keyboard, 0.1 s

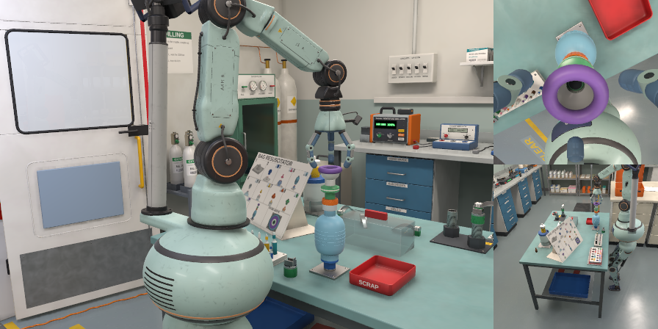R 237 222 1234, 2 100 1, -22 1 -97, 86, tips 0 -51 146, 44 26 146, -44 25 146. Base. Camera 1342, -1 18 98, 100 3 0

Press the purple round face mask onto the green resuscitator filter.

> r11 i1 l3
